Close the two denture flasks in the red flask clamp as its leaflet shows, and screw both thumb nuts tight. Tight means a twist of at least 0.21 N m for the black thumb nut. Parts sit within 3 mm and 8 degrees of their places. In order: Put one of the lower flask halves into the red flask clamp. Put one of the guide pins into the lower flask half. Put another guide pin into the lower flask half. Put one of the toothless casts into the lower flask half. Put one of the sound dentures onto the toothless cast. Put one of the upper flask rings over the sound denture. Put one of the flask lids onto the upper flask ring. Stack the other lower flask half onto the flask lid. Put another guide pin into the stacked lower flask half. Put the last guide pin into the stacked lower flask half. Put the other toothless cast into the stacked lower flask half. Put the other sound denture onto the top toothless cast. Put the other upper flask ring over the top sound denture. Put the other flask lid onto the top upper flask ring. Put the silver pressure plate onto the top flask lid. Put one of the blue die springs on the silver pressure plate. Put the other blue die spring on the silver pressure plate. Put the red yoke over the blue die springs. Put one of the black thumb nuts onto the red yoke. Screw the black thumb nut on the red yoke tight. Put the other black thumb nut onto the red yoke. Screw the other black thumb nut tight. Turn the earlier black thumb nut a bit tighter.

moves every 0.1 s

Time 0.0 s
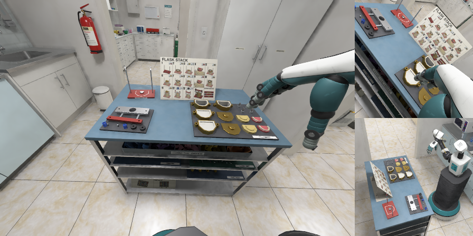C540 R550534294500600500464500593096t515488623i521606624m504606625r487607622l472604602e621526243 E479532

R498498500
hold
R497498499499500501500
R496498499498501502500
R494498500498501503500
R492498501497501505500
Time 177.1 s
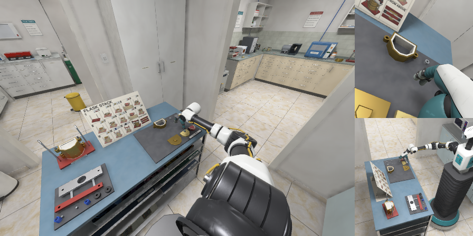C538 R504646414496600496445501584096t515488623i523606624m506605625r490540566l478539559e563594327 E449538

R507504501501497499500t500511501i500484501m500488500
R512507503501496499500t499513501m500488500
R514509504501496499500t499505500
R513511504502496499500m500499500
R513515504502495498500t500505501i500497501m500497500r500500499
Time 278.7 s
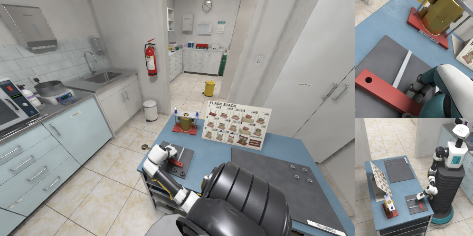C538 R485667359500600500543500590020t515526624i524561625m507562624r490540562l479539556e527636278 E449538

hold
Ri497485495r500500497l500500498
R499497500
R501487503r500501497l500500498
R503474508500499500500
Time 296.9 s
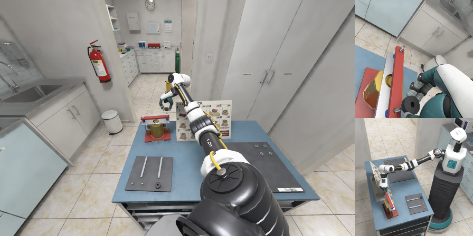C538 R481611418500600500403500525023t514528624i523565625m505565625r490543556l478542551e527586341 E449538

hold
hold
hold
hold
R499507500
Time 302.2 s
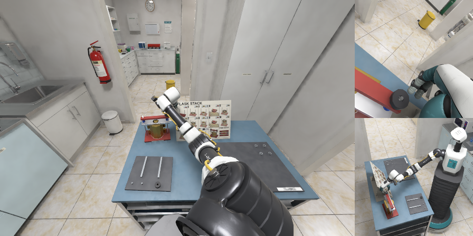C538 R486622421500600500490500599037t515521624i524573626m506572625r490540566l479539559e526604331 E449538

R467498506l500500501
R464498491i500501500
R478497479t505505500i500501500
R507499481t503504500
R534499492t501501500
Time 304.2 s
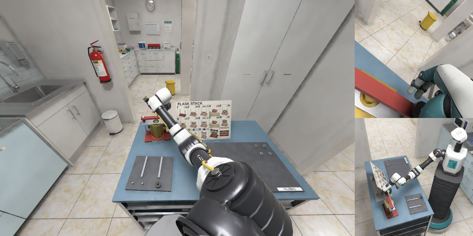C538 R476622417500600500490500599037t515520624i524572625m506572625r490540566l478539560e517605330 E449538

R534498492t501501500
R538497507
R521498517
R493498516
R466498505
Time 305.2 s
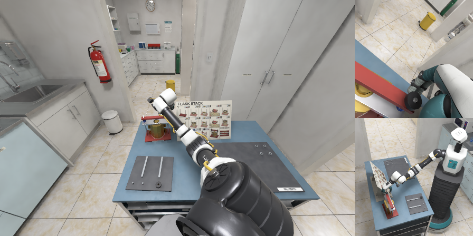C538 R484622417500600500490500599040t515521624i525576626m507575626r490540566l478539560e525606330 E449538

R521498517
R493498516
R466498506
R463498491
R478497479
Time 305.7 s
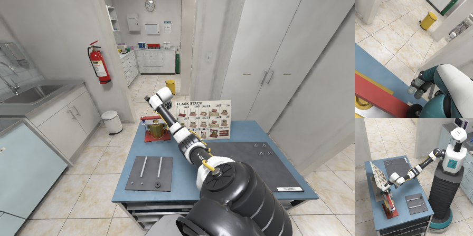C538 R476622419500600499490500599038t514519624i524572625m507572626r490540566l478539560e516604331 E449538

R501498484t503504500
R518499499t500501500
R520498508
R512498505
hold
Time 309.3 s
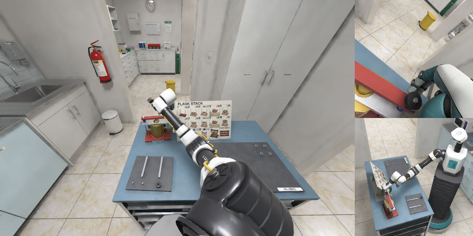C538 R484622417500600500490500599039t515521625i525576626m507575626r490540566l478539560e527606330 E449538

R508498519
R478498511
R462498498
R470498484
R490498478t507506500
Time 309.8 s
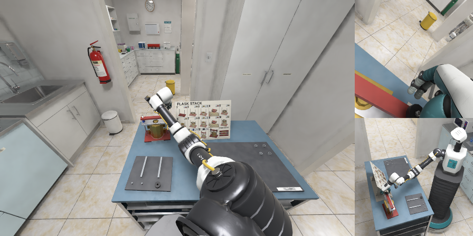C538 R476622419500600500490500599038t513519625i524572625m507572626r490540566l478539560e516605330 E449538

R521499486t502502500
R539498499
R531499512
R508498519
R478497512
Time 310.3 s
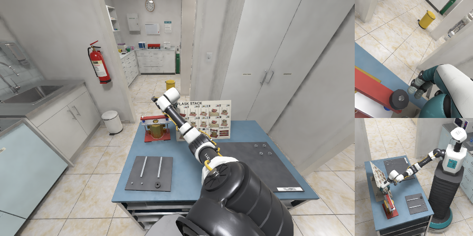C538 R485623421500600500490500599037t515521625i524573625m507572626r490540566l478539560e524604331 E449538

R461498498
R470498484
R491498478t506506500
R521499486
R539498499t500501500
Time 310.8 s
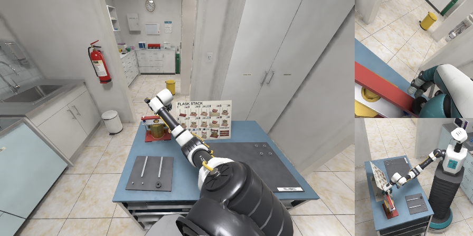C538 R479622416500600500490500599038t515521625i524572625m507576626r490540566l478539560e522607329 E449538

R531499512
R508499518
R478497512
R461497498
R470498484
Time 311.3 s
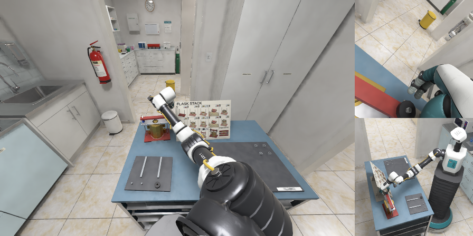C538 R478623421500600499490501599042t509516625i524572625m507572626r490540566l478539560e516604331 E449538

R488498479t507506500
R510499491t502502500
R520498505
R517498508
hold
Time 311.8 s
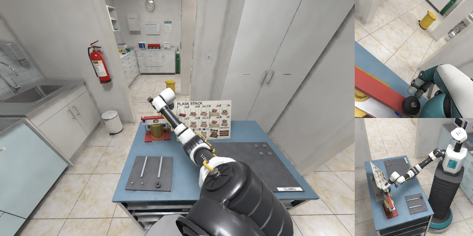C538 R481623419500600500490500599036t515521625i524572625m507572626r490540566l478539560e521605330 E449538

hold
hold
hold
Rt500498500i500502500m500502500
hold
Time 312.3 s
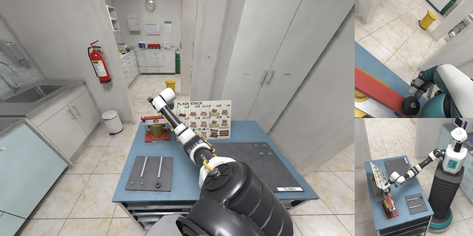C538 R481623419500600500490500599037t515521625i524573625m507573626r490540566l478539560e521605331 E449538

hold
hold
R500496498
R500484498
R500473497
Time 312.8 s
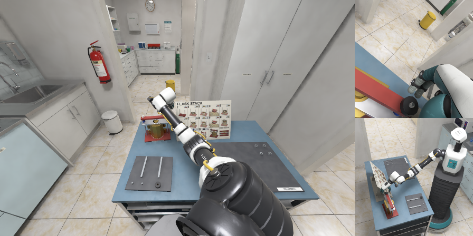C538 R481621419500600500490500599040t515519625i524574625m507574626r490540566l478539560e521604331 E449538

R500474491500498500500
R499483483500494500500
R499498470500489500500
R498510458500485500500
R497518450500483500500
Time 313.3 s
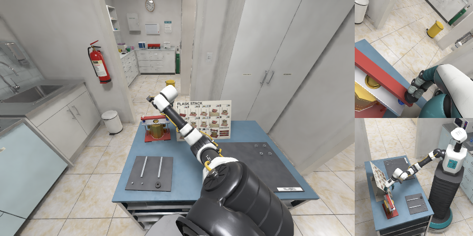C538 R481615410500600500478500598040t515519625i524574625m507574626r490540566l478539560e532607329 E449538

R496521448500482500500
R495523446499481500500
R495523446499481501500
R495523445499481501500
R495523446499481500500
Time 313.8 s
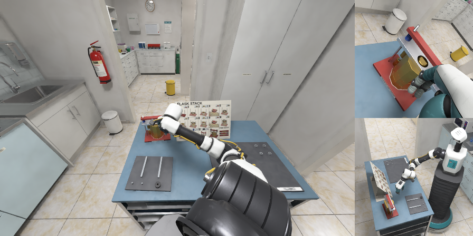C538 R478629380500600501444499583040t515519625i524574625m507574626r490540566l478539560e558606320 E449538

R494523446499481500500
R494523448499482500500
R494524447499481500500
R494523448499481500500
R494523448499482500500
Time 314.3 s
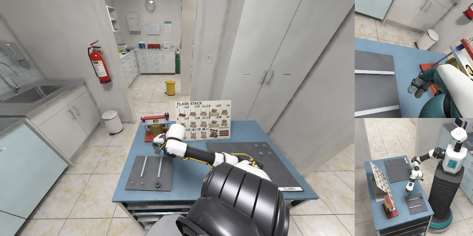C538 R476642351501600501419500559040t515519625i524574625m507574626r490540566l478539560e568612307 E449538

R494523448499482500500
R494523447500481500500
R494522449500482500500
R495519458499485500500
R496514467499488500500
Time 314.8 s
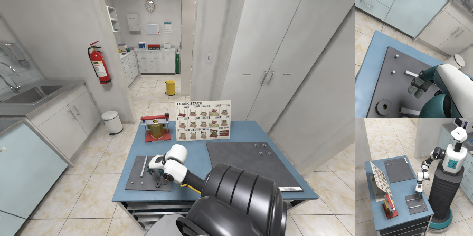C538 R474654325500600500405500530040t515519625i524574625m507574626r490540566l478539560e560628277 E449538

R497507482500493500500
R498502495
hold
hold
hold
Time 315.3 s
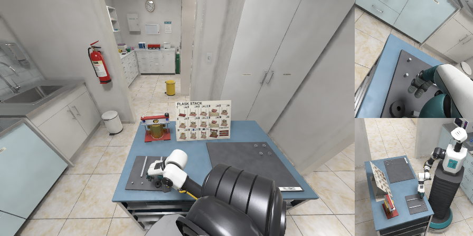C538 R474656321500600500403500524040t515519625i524574625m507574626r490540566l478539560e558630271 E449538

hold
R497499499
R496499500
R497500500
hold
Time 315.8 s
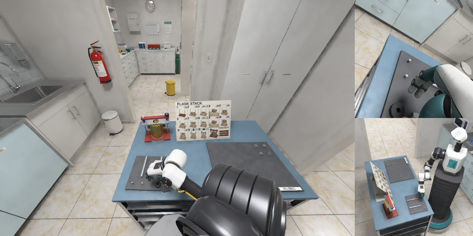C538 R473656321500600500403500524040t515519625i524574625m507574626r490540566l478539560e557630271 E449538

hold
hold
R499514499
R500528499
R500529499
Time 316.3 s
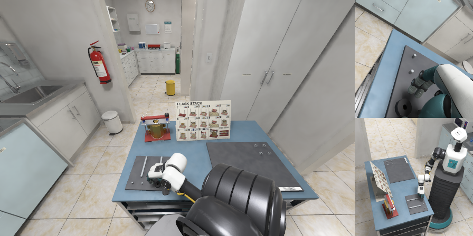C538 R473664321500600500403500524040t515519625i524574625m507574626r490540566l478539560e557631268 E449538

R499521500
R498511500
R499503499
hold
hold
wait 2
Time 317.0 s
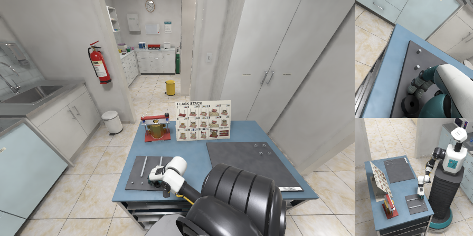C538 R473668321500600500403500524040t515519625i524574625m507574626r490540566l478539560e556631265 E449538

Rt500506500i500495500m500494500
hold
Rt500506500i500495500m500494500
Rt500505500i500495500m500494500
Rt499505500i500495500m500494500
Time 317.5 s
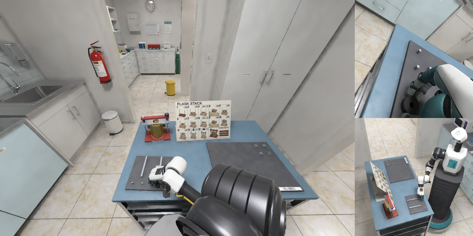C538 R473668321500600500403500524027t516526625i524567626m507567626r490540566l478539560e556631265 E449538

Rt499500499i500495500m500499499
Rt500508498i499497499m500496498
Rt502520494i499493498m499491496r500500498l501500498
Rt503530490i498489496m499486495r500500497
Rt502523493i499490497m499488496r500500497l501500497
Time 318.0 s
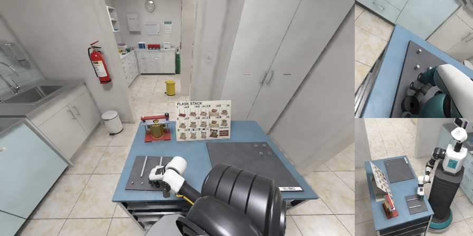C538 R473668321500600500403500524023t516528624i524566625m506566625r490540564l479540558e556631265 E449538

Rr500500497
Rm500488495r500500497l501500498
Rr500500497l500500498
hold
R497492502i498491497r500501497l500500498
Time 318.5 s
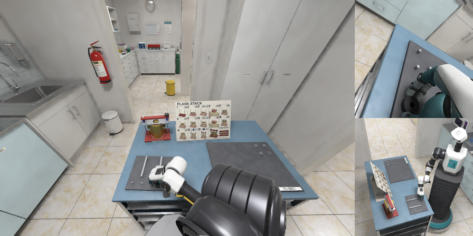C538 R473668321500600500403500524023t516528624i524565625m506566625r490540560l479540555e556631265 E449538

R496481506
R493472515r500501497l500501498
R489467527499500499500
R485468537
R483472542r500501499l500501499
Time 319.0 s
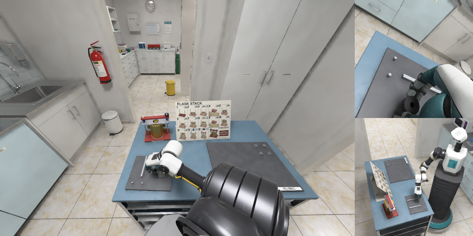C538 R469655332501600500403501524023t516528624i524565625m506566625r490541557l478541552e555629285 E449538

R482474544
R482474544
R482474544t502524492i498490497m499488495r499501499l500501499
R483474543
R483474544t502527491i498489497m500486495
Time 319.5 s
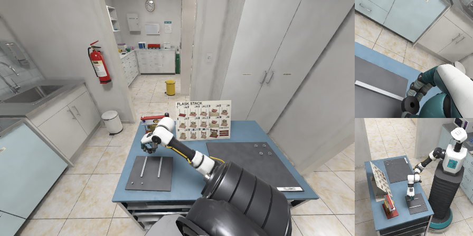C538 R460640358501600499403501524023t516528624i523565625m506566625r490543556l478542551e544622309 E449538

R483475544t502529489i499487496m500485494r500501500
R483474544t502531488i499486496
R483474543i498486495m499484493
R483474543t502530488
R483474542
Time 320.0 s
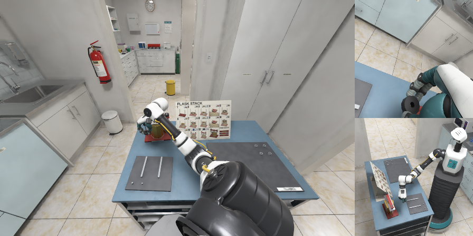C538 R451627382501600499403501524022t516529624i524565625m506566625r490543556l478542551e523613323 E449538

R483474542
R484474543
R485475542
R486476539
R487479534
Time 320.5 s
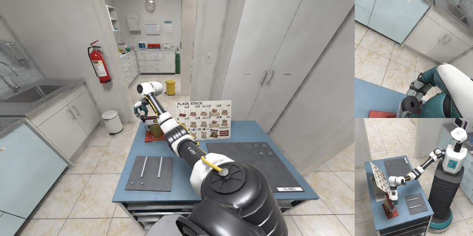C538 R443616403501600498403501524022t516529624i523565625m506566625r490543556l478542551e501594334 E449538

R489481529
R491485522
R496490511
R499496502
Rt500527490i498488496m500485494
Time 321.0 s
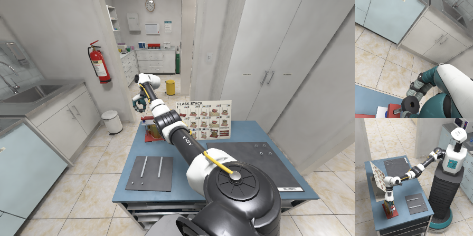C538 R439610413501600499403501524022t516529624i523565625m506566625r490543556l478542551e491576338 E449538

Rt499521493i499490497m500488495
hold
Rt500521493
R501497497
R502497496
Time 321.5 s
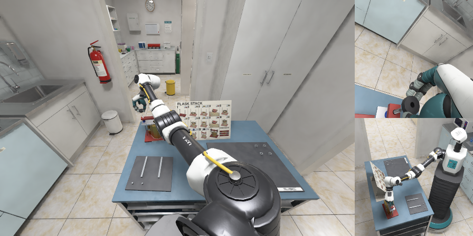C538 R439610413501600499403501524023t515528624i524565625m506566626r490543556l478542551e491576338 E449538

hold
hold
hold
R502508497501500501500
R502518497
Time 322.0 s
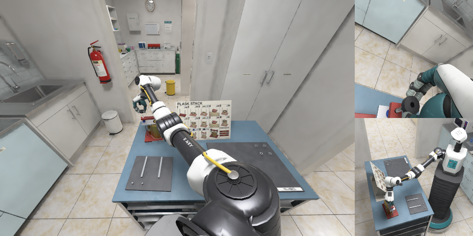C538 R440613413500600500403500524023t515528624i524565625m506566626r490543556l478542551e492579337 E449538

R502519498t502523492m499487495
R500511498500500501500t502521493
R500505497
hold
hold
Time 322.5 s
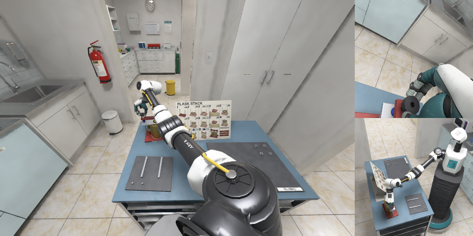C538 R440618413499600500403499524023t515528624i524565625m505566626r490543556l478542551e494582337 E449538

R501497498
hold
R501501498
R501508498
R501509497500508500500
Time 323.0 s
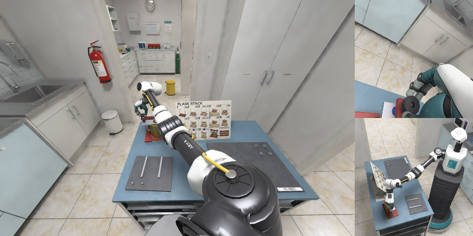C538 R440620413499600500403499524023t515528624i524565625m505566626r490543556l478542551e494582337 E449538

R500504497500523500500t501523493
R501500497500534500500t501526491i498488496m500485494
R501499497500541500500t502528489i498487496m500484493
R501499498500548499500t503529489i498486496m500483493
R501499498500541500500
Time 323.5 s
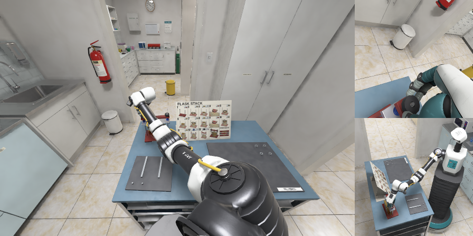C538 R440621413499600500443499582022t515529624i524565625m506567626r490543556l478542551e493597328 E449538

R501499498501521500500i497485495
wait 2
Rt502522493i498489497m500487495
Rt500508498i499496499m500495499
Rt500499500i500501500m500501500
Rt500497500i500503500m500503500
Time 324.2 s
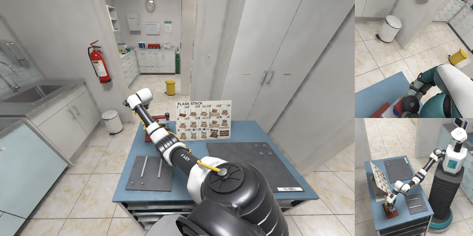C538 R440621413499600501451498587024t515528624i524566625m506567626r490543556l478542551e491599326 E449538

Rt500495500i500504500m500505500
Rt499493500i500506500m500506500r500498504l501498503
Rt500495500i499506500m500503499r500499503l501497504
Ri499503500m500500499r500498507l500499503
R498497498i500499500r500500504l500499502
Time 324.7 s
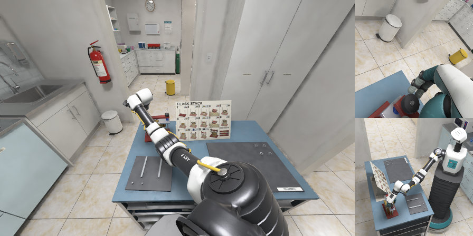C538 R440622413499600501451499587038t515521624i523574625m506573625r490541560l478540554e491599326 E449538

R488497499499498500500r500500504l500500502
R480498498499497499500r500500502
R489498488500497499500r500500502l501500502
R507498481501497500500r500500502
R526498495500496500500l500500502
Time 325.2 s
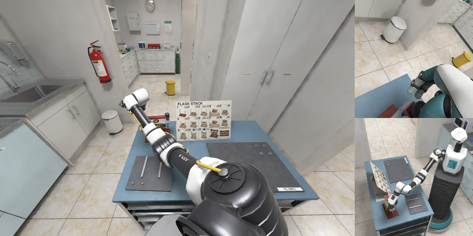C538 R437622409500600500447500585037t515521624i524572625m506573625r490541565l479540557e490600325 E449538

R535498515500496500500r500499501l500500502
R522499525500497500500
R498499520500497500500m500496499
R476497500500497500500m500499500
R468497480500497499500
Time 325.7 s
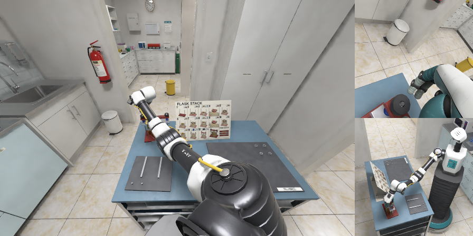C538 R440622416500600500442500581038t514520624i524572626m506572625r490540566l478540559e490594329 E449538

R482497472500496500500t501501500
R503497476501496500500t503504500
R527499498500497500500
R535499520500497500500
R521499528500497500500
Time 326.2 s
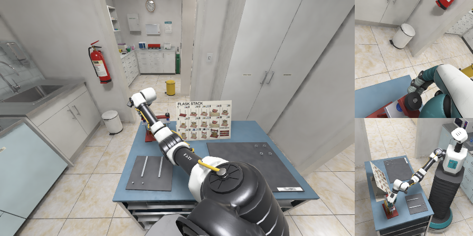C538 R443621413500600501436499577040t515521624i525576626m507575626r490540566l478540559e497599329 E449538

R496499519500497500500
R475497497500497500500
R469497477500497499500
R485497470501496500500
R506498476501496501500t504504500
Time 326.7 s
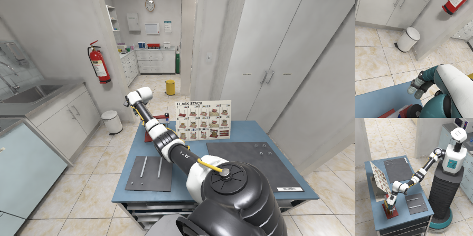C538 R435621412500600500432500573039t513519625i524572626m506572625r490540566l478540559e490597327 E449538

R527499501500497500500
R533499524499497500500
R518499530499497499500
R495499519500497499500
R476497494501497500500
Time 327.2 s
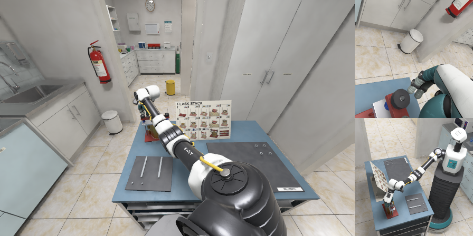C538 R442622418500600499426500568037t515521625i524573626m506573625r490540566l478540559e493591332 E449538

R473496474501497500500
R489497469500497500500
R508498478500497501500
R526499504500496500500
R529499526500496500500
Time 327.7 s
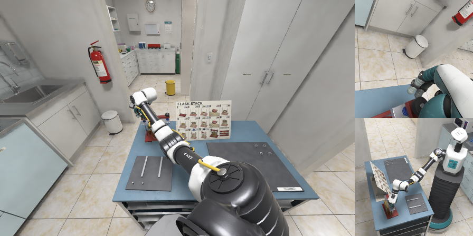C538 R440621410500600500422499563039t515521625i524572625m507576626r490540566l478540559e497598330 E449538

R514499531500497500500
R493499519500497500500
R477497492500497500500
R475496471501497499500
R492498468501497500500
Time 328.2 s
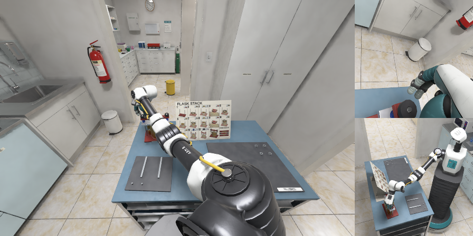C538 R436622412500600500418500558040t512517625i524572626m506572625r490540566l478540559e491592331 E449538

R511498479500497500500
R526499506499497500500
R526499529499496500500
R511499532500497500500
R491499517500497500500
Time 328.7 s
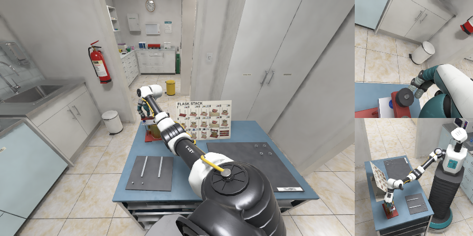C538 R443622417500600500415500552038t515521625i524574626m506573625r490540566l478540559e496589335 E449538

R478497489501497500500
R478496469501497500500
R496498467500497500500
R511498479500496500500
R514499502500496500500
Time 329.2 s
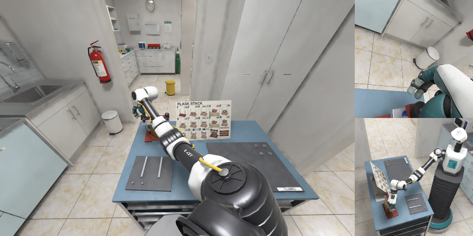C538 R439622408500600500411500546037t515521625i524572626m506572625r490540566l478540559e496596331 E449538

R507499518500497500500
R502498517
hold
R501497498500500500500
hold
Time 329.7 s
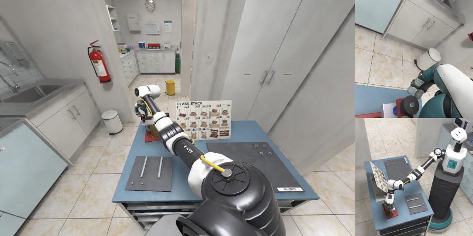C538 R440622413500600500410500544036t515521625i524572625m506572625r490540566l478540559e495590333 E449538

R500497497
R491498492
R485498487
R497498484
R514498487
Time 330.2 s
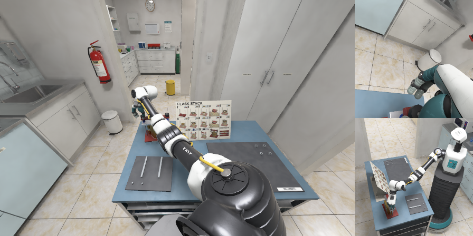C538 R437622409500600500410500544036t515521625i524572625m506572625r490540566l478540559e494593332 E449538

R523498507
R522498528
R508499531
R491499519m499496499
R480498497m500499500
